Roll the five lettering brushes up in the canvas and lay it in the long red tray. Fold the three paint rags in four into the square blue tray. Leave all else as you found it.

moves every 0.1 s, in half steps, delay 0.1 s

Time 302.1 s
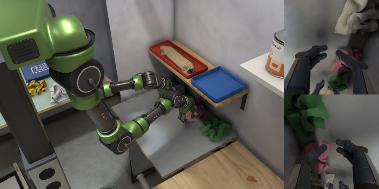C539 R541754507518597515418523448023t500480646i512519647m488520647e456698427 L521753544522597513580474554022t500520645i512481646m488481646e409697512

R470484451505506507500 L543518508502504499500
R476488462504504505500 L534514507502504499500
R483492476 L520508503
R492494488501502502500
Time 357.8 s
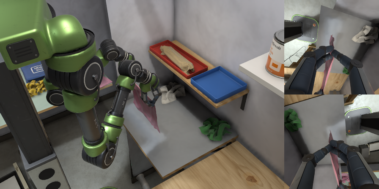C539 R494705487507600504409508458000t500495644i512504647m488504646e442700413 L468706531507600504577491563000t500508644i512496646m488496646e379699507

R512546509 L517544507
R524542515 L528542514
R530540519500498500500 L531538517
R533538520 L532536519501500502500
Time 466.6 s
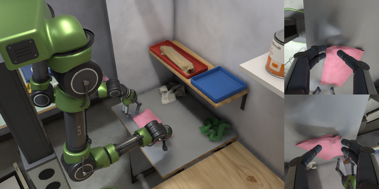C539 R498759484474583549405488470066t500458646i512541647m488540647e426697401 L466760530511599496581494559027t500523645i512479646m488479646e362696503

R498458520471524497500t500478500i500523500m500523500 L465446514503496503500
R497464529469528496500 L459448516504496505500
R497466533467530497500 L457450517506496504500
R497466535467532497500 L455452518506496506500
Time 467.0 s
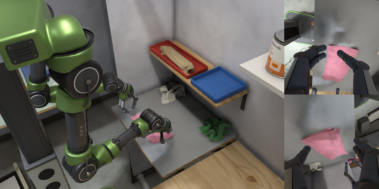C539 R498753486481590539402486484118t500432646i512567647m488567647e431698401 L461751533509600498580494560027t500523645i512479646m488479646e358695501

R498466537467532497500 L453454518506496506500
R495466535467530497500 L455456518506496504500
R496470531469528496500 L457460517506496504500
R497474527473522497500 L465466514
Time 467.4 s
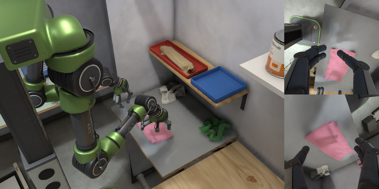C539 R498748492488596525401487504119t500431646i512568647m488568647e440699409 L454744536506600501579494562027t500523645i512479646m488479646e354693498

R497480520480518497500 L472472510503496503500
R498486511 L482482504
R498492505
R498496501498502501500 L496496499501500502500
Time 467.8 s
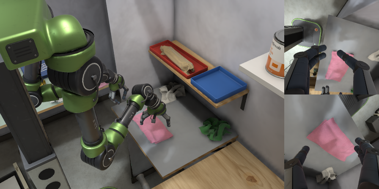C539 R497745495492599515402489515119t500431646i512568647m488568647e443700414 L450740538505600503577494563027t500523645i512479646m488479646e352692496

hold
hold
hold
R498504505498508501500t500497500i500503500m500503500
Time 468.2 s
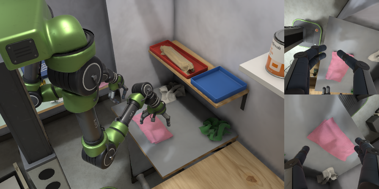C539 R497744495491599515402489516119t500431646i512568647m488568647e443700415 L450739538504600503578495563027t500523645i512479646m488479646e352692496

R496508512497516499500
R493514522496526499500
R490518527494534500500
R489520529492540501500
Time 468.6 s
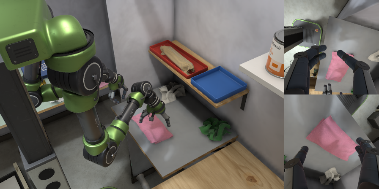C539 R497746498493599513404490527125t500428646i512571647m488571647e445699418 L450739538504600503578495563027t500523645i512479646m488479646e352692496

R490520531491542499500
R490522533491542499500
R490522533491542499500
R490522533492542501500
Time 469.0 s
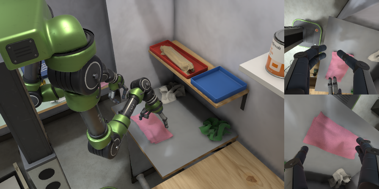C539 R495750503496599510413492549125t500428646i512571647m488571647e448698427 L450739538504600503578495563027t500523645i512479646m488479646e352692496

R490520531492542501500
R490520531492542501500
R490522531492542501500
R490528531491540499500
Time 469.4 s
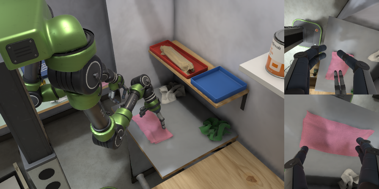C539 R494754508498600506427494568125t500428646i512571647m488571647e451696436 L450739538504600503578495563027t500523645i512479646m488479646e352692496

R490534527491538499500
R493540522491534499500
R493542515493528498500
R495538510496522499500
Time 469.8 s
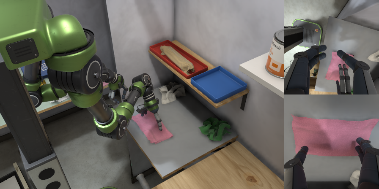C539 R493760512499600501442499582125t500428646i512571647m488571647e454693445 L450739538504600503578495563027t500523645i512479646m488479646e352692496

R496530506497516499500
hold
R498508501
R499502498500502500500
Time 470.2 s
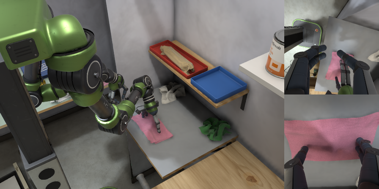C539 R492764513500600500448500585125t500428646i512571647m488571647e455692448 L450739538504600503578495563027t500523645i512479646m488479646e352692496

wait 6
R499500498
R499502498
hold
hold
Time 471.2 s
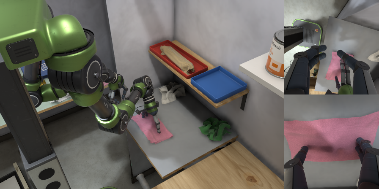C539 R492764513500600500448500586125t500428646i512571647m488571647e455692449 L450739538504600503578495563027t500523645i512479646m488479646e352692496

hold
hold
R499500498500496500500
R502500499500488500500
R504500501500478500500
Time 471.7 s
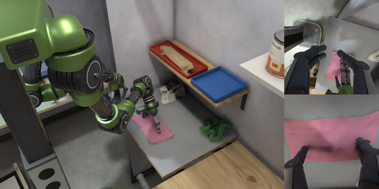C539 R492765513500600500447500585125t500428646i512571647m488571647e455692448 L450739538504600503578495563027t500523645i512479646m488479646e352692496

R505500502502468499500
R508502504502462499500
R508502504502458499500
R510502503500456500500
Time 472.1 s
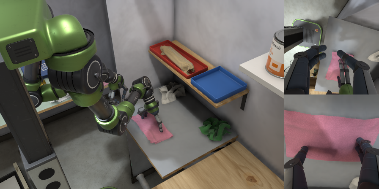C539 R494765514500600500432500573125t500428646i512571647m488571647e454693447 L450739538504600503578495563027t500523645i512479646m488479646e352692496

R510502503500456500500
R510504503500456500500
R510502505502456499500
R508504504502456499500
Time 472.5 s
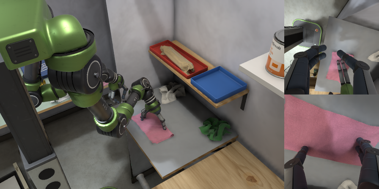C539 R495766515499600500416500554125t500428646i512571647m488571647e453694444 L450739538504600503578495563027t500523645i512479646m488479646e352692496

R510502503502456499500
R510504503501456497500
R510502503502458499500
R507502502500458500500 L499500498
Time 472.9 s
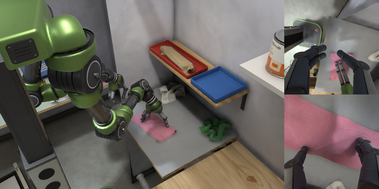C539 R497766516500600500405500532126t500428646i512571647m488571647e452695441 L449739538504600503578495563027t500523645i512479646m488479646e352692496

R504502499500458500500
R500502500500456500500
R499502498502456499500
R497502497502456499500
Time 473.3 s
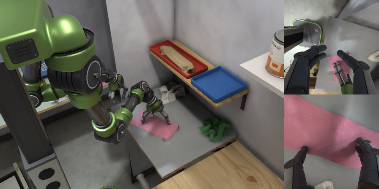C539 R498766517500600500400500509126t500428646i512571647m488571647e451696438 L450740538504600503578495563027t500523645i512479646m488479646e352692496

R499502496500456500500i500499500
R497502497500456500500
R499502496500456500500
R497502497500456500500
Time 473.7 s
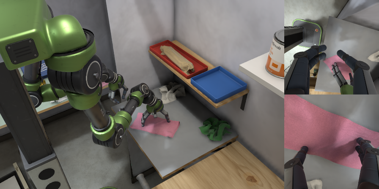C539 R498766516500600500401500485126t500428646i512571647m488571647e450697434 L450739538504600503578495563027t500523645i512479646m488479646e352692496

R499504498500456500500
R499502496500458500500m500499500
R499502496501460502500
R497502497501464502500m500499500
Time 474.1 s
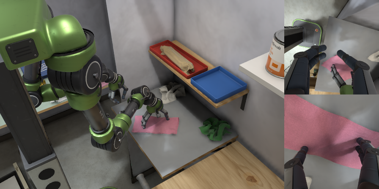C539 R498766516500600500408500462126t500428645i512571647m488571647e450698431 L450739538504600503578495563027t500523645i512479646m488479646e352692496

R497502499503470501500
R497502499502478499500t500501500m500500499
hold
hold
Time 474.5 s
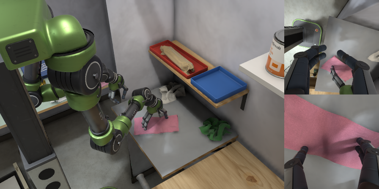C539 R498766517500600500414500449125t500429645i512571646m488570646e449698429 L450739538504600503578495563027t500523645i512479646m488479646e352692496

hold
Ri500499500m500501501
R499502496
hold
R497502497500494500500m500499500
R497502499500486500500
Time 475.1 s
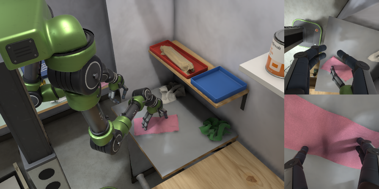C539 R498766517500600500414500448126t500429645i512571646m488571647e449698428 L450739538504600503578495563027t500523645i512479646m488479646e352692496

R496504501500476500500
R496502501500468500500i500499501
R496502501500464500500
R496502501500462500500t500499500
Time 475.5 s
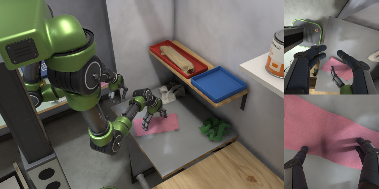C539 R497766517500600500422500438126t500428645i512571646m488571646e449698428 L450739538504600503578495563027t500523645i512479646m488479646e352692496

R499502503500462500500
R499502503500466500500m500499501
R498502501501470502500i500498501
R496504501501478502500t500501501
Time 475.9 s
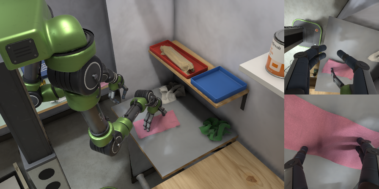C539 R497766518500600500436500423126t500427645i512571647m488571646e449698427 L450739538504600503578495563027t500523645i512479646m488479646e352692496

R497504499500486500500
R497504499500492500500i500498500
Rt500502500
Rt500503501i500497501m500497501
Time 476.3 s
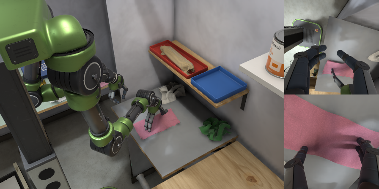C539 R497766518500600500442500418126t500427646i512571647m488571647e449698427 L449739538504600503578495563027t500523645i512479646m488479646e352692496

Rt500508503i500494502m500494502
Rt500510503i500493502m500492502
R496500495501502502500t500507502i500495502m500494502 L505500496
R496496495501504502500t500504501m500497501 L514504493497502499500
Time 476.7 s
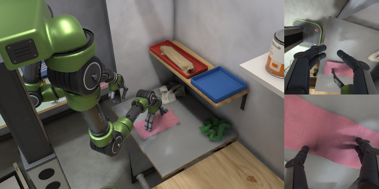C539 R497766518500600500443500418118t500432647i512567648m488567648e449698427 L449739538504600503578495563027t500523645i512479646m488479646e352692497

R498490494501506504500t500501500i500499500m500499500 L530510489496502499500
R500480494503508503500t500499499i500501499m500501499 L544514487493504498500
R502474493505512502500t500497499i500502499 L552518484491504499500
R502470489506514504500t500494498i500505498m500505498 L555518483491504499500
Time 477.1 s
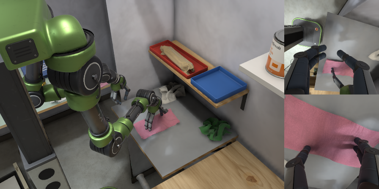C539 R497764518499600501440500420116t500434647i512566648m488566648e449699426 L454741537505600501578496562027t500523645i512479646m488479646e357694499

R504474486506516504500i500504499m500504499 L557520480491504499500
R505480485506514504500 L549516483491504499500
hold
hold
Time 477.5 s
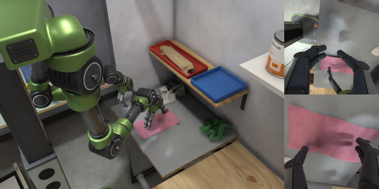C539 R498760516497600505434501425125t500428645i512570647m488570647e448699424 L463744534505600496580499560027t500523645i512479646m488479646e364697502

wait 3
Rt500499500i500501500m500501500
Rt500498500i500502500m500502500
Rt500497500i500503500m500503500
hold
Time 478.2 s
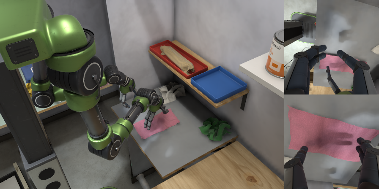C539 R498760516496600505433501426126t500425645i512574646m488574646e448699424 L464745534505600494580499560027t500523645i512479646m488479646e364697502

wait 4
Lt500501501i500499501m500499501
Lt500510503i500490503m500490503
Lt500527504i500473504m500473504
Lt500539501i500457501m500462501
Lt500538498i500459497m500462498
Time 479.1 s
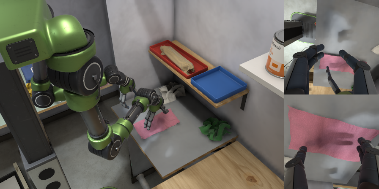C539 R498760516496600505433501426126t500425645i512574646m488574646e448699424 L464745534505600494580499560062t500540650i512461651m488461651e364697502

Lt500528496i500473496m500471496
hold
Lt500506498m500493498
hold
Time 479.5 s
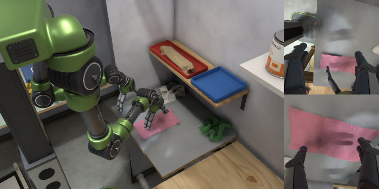C539 R498760516497600505433501426126t500425645i512574646m488574646e448699424 L464745534505600494580499560126t500574646i512427647m488427647e364697502

Rt500506500i500494500m500494500 L501500497t500495499i500505499m500505499
R501498496501502502500t500512500i500488500m500488500 L509504497t500488500i500511500m500512500
R501498491503506501500t500512500i500488500m500488500 L517508494497502499500t500489500i500510500m500511500
R504496488503508503500t500511500i500489500m500489500 L527512493t500489499i500510499m500511499
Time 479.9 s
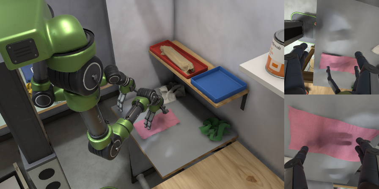C539 R498760516496600505433501426114t500434646i512565647m488565647e448699423 L465745533505600494580499560114t500566646i512435647m488435647e365697502

R505496485505510502500t500511500i500489500m500489500 L535514492495504498500t500489499i500510499m500510499
R507494485506512504500t500511500i500489500m500489500 L541516490t500489500i500510500m500511500
R507496483506512504500t500511500i500489500m500489500 L541518490495504498500t500487500i500512500m500512500
R507496483503512503500t500511500i500489500m500489500 L543518489495504498500t500487500i500512500m500512500
